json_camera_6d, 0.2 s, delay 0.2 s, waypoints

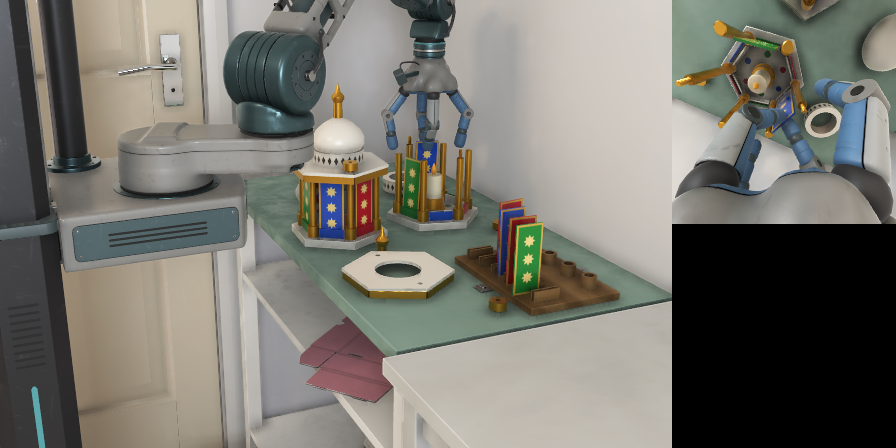R 174 -160 1712, 0 95 32, -13 -31 94, 0, tips 0 -10 157, 64 0 158, 0 8 157, -64 0 157. Base. Camera 1304, -1 -95 -33
{"arm": {"position": [0.174, -0.160, 1.712], "rotation": [-0.992, 0.042, -0.118, -0.125, -0.314, 0.941], "gripper": 0.000, "thumb": [0.000, -0.010, 0.157], "index": [0.064, 0.000, 0.158], "middle": [0.000, 0.008, 0.157], "ring": [-0.064, 0.000, 0.157]}, "base": [0.000, 0.000, 0.000]}

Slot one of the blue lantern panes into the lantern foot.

{"arm": {"position": [0.173, -0.156, 1.716], "rotation": [-0.989, 0.050, -0.138, -0.146, -0.314, 0.938], "gripper": 0.000, "thumb": [0.000, -0.005, 0.155], "index": [0.064, 0.000, 0.158], "middle": [0.000, 0.001, 0.153], "ring": [-0.063, 0.000, 0.157]}, "base": [0.000, 0.000, 0.000]}
